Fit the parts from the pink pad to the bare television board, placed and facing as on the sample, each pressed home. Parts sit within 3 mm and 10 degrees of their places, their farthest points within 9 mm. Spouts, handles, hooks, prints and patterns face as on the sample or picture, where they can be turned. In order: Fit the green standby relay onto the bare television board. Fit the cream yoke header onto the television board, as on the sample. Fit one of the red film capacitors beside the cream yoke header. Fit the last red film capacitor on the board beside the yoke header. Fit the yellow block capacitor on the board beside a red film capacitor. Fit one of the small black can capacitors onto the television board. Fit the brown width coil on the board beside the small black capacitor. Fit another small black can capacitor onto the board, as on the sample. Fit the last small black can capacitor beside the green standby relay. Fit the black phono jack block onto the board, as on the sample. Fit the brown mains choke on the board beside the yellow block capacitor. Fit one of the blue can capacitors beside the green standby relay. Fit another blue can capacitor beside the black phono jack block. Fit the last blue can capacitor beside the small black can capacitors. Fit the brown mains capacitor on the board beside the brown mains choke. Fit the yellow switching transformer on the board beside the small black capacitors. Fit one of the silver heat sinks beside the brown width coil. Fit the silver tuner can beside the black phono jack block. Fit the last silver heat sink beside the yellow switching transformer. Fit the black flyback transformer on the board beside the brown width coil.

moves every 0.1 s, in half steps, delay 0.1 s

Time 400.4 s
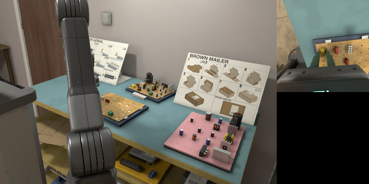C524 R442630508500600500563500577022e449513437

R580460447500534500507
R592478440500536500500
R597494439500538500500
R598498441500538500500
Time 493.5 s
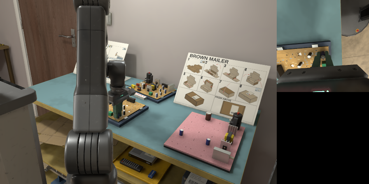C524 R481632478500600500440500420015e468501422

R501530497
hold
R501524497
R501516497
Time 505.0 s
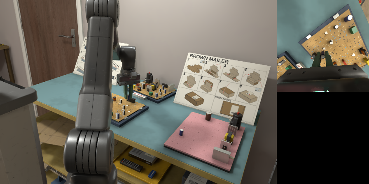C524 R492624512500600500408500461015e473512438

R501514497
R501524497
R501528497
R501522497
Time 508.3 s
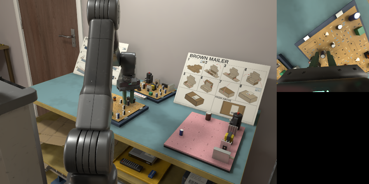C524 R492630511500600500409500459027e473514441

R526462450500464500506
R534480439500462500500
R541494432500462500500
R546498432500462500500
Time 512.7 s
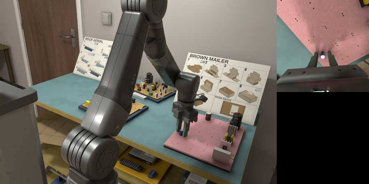C524 R551635450499600500546500411033e504504416

hold
R497498499500500500500
hold
R499500498500500500493
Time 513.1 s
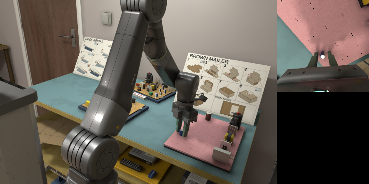C524 R551634450500600500546500411026e504504416

hold
R499498498500500500493
hold
R499498498500500500494
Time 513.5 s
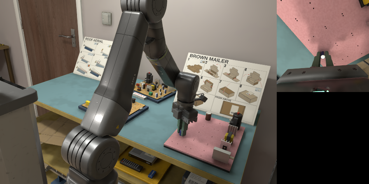C524 R551635450500600500546500411015e504504416

hold
R499500498500500500494
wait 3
R499486498
R497468499
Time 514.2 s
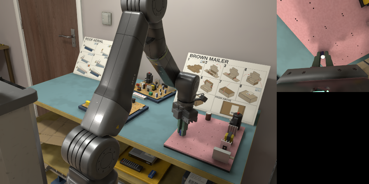C524 R551634450500600500546500411015e504504415

R495444503
R491428508
R477440516
R464466526
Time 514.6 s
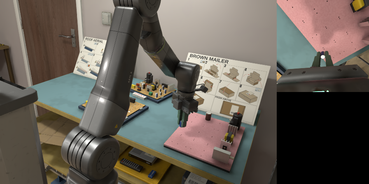C524 R549621452500600500546500411015e497499409

R454486536
R446496543
R441498546
R439500547
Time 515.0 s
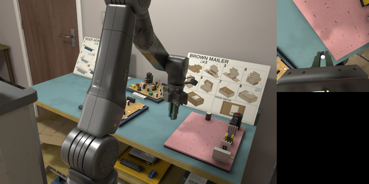C524 R540620459500600499546499411015e493498410

R440498549
R442500548503504501500
R441500546503520501500
R441498546500538500500
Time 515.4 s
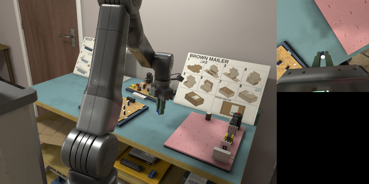C524 R527620470500600500543500410015e488499413

R439498547500556500500
R439500547500568500500
R441500546501574502500
R443498545501574502500
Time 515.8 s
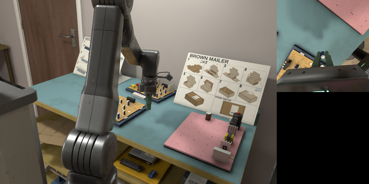C524 R513620481500600499495499400015e482500419

R443498545500574500500
R443500545500574500500
R445502541502576499500
R453504534502576499500
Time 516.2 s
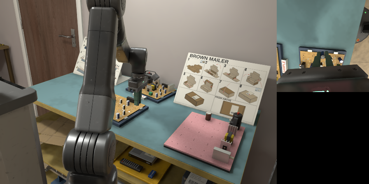C524 R501620491500600499443500418015e477502424

R465508527501574502500
R476512519501570502500
R485510511500554500500
R493504504502536499500
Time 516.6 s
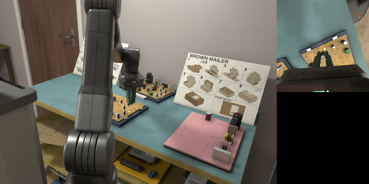C524 R495623496500600499411500454015e474505428

R499500498502518499500
hold
hold
hold
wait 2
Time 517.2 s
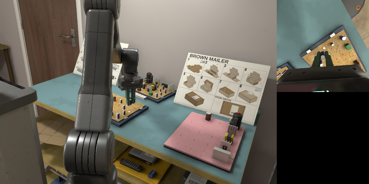C524 R495623496500600500408500461015e474505428

R502498496
hold
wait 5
R499508498
R499518498
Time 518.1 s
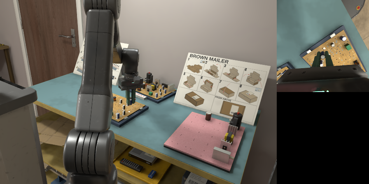C524 R495623496500600500408500461015e474504428

R499528498
R499532498
R499528498
R501516497
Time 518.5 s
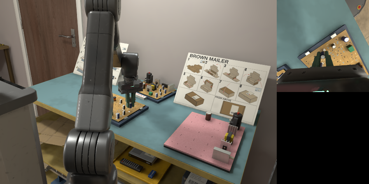C524 R495628496500600500408500461015e474507431

R501510497
R501510497
R501514497
R501518497
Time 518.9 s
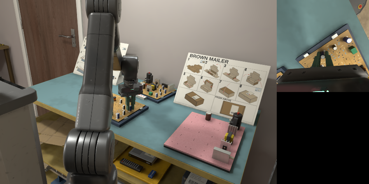C524 R495632496500600500408500461015e475508433

R501524497
R501528497
R501530497498502501500
hold
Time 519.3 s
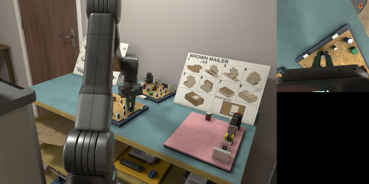C524 R495632496500600500408500461015e475508434

R501524497
R501516497
hold
hold
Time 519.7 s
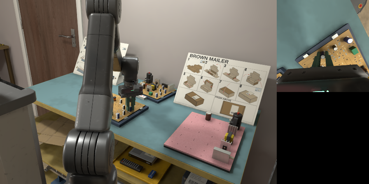C524 R495632496500600500408500461015e475508434

R501506497
R501498497
hold
R501496497500500500500
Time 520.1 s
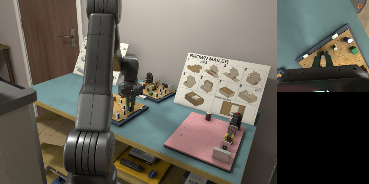C524 R495632496500600500408500461015e475508433

hold
hold
R501496497500500500512
hold
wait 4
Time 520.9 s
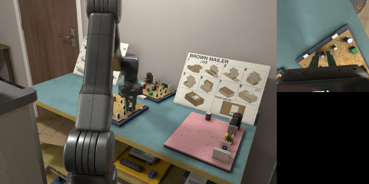C524 R495632496500600500408500461027e475508433

R499494498
R499482498
R501464497
R505448497500498500500
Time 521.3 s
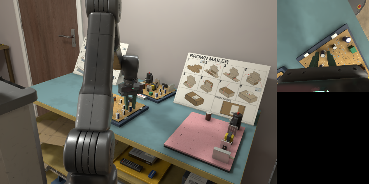C524 R495628496500600500408500461027e475507431

R520450495500490500515
R546470492500482500500
R575488489500474500500
R594496487500470500500
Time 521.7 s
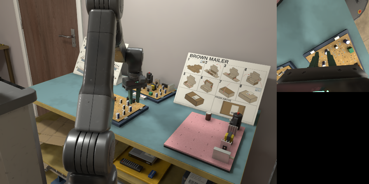C524 R501621495500600500412500453027e476504427

R602498485500468500500
R604498484500466500500
R607500484500466500500
R607500484502468499500
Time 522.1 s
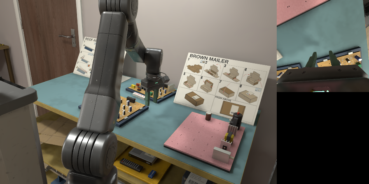C524 R523621492499600500426499433042e486506428

R607498484502468499500
R604498484500466500500
R605500485499466498500
R605500485499466498500
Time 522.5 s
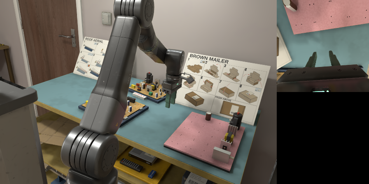C524 R549621489499600500447499416042e500511430

R605498485500468500500
R605500485500468500500
R605502485502466499500
R602506485502466499500
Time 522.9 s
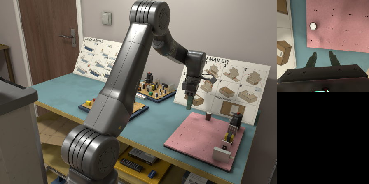C524 R569621487499600499466499406042e510515431

R593510485499468498500
R579514489499468498500
R553512492502474499500
R529506495502482499500
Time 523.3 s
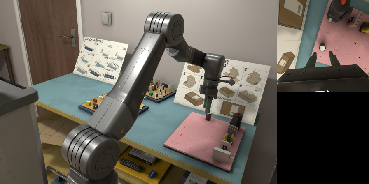C524 R589624484499600500491500400042e523524433

R511500498
R502500499499496498500
hold
R497500499500500500500
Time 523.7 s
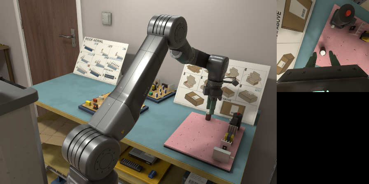C524 R590625484500600500495500400042e524525433

hold
R499504498
R499512498
R499522498
R497532499
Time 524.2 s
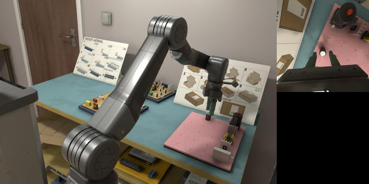C524 R590628484500600500495500400042e525526434

R497530499
R497520499
R499508498
hold
